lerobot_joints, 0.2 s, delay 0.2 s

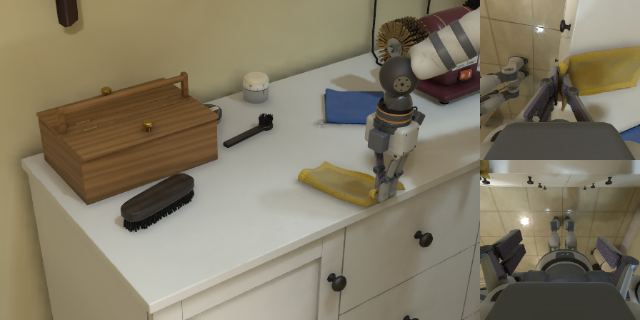R joints 158 7 97 85 -45 -104 87, 280 26 271, 0 0 -100, 0 -100 0, 120. L joints 163 -16 -38 107 45 -54 45, 406 330 44, 3 1 -100, 99 14 3, 5. Torso joints 379. Camera -424 1227 814, 71 -49 -51, -57 -82 -1
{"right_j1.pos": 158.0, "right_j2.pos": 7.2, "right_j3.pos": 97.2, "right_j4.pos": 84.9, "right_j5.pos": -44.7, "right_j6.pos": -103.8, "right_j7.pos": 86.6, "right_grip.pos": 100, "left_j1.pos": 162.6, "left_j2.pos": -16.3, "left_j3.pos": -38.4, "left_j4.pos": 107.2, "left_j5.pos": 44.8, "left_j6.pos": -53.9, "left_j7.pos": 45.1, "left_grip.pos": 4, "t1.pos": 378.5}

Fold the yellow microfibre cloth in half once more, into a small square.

{"right_j1.pos": 158.0, "right_j2.pos": 7.1, "right_j3.pos": 97.2, "right_j4.pos": 84.8, "right_j5.pos": -44.7, "right_j6.pos": -103.8, "right_j7.pos": 86.5, "right_grip.pos": 100, "left_j1.pos": 156.9, "left_j2.pos": -13.2, "left_j3.pos": -42.8, "left_j4.pos": 88.9, "left_j5.pos": 38.3, "left_j6.pos": -69.9, "left_j7.pos": 56.2, "left_grip.pos": 0, "t1.pos": 378.5}
